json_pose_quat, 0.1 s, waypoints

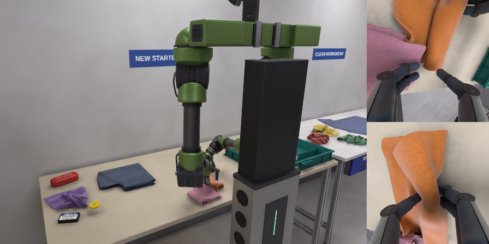R 487 -120 24, 0 29 -96, 1 -96 -29, 14, tips 0 -15 144, 12 16 145, -12 15 145. L 322 -85 68, 9 -44 -89, 19 -87 45, 33, tips 0 26 146, 12 -25 147, -12 -24 147. Base. Camera -757 761 815, 82 -49 -28, -51 -86 0
{"right": {"position": [0.487, -0.120, 0.024], "rotation": [0.144, -0.990, -0.004, 0.001], "gripper": 0.014, "thumb": [0.000, -0.015, 0.144], "index": [0.012, 0.016, 0.145], "middle": [-0.012, 0.015, 0.145]}, "left": {"position": [0.322, -0.085, 0.068], "rotation": [0.231, 0.967, 0.102, 0.025], "gripper": 0.033, "thumb": [0.000, 0.026, 0.146], "index": [0.012, -0.025, 0.147], "middle": [-0.012, -0.024, 0.147]}, "base": [0.000, 0.000, 0.000]}

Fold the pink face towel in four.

{"right": {"position": [0.486, -0.121, 0.024], "gripper": 0.000, "thumb": [0.000, -0.007, 0.140], "index": [0.012, 0.010, 0.143], "middle": [-0.012, 0.010, 0.143]}, "left": {"position": [0.322, -0.085, 0.080], "rotation": [0.170, 0.980, 0.103, 0.019]}}
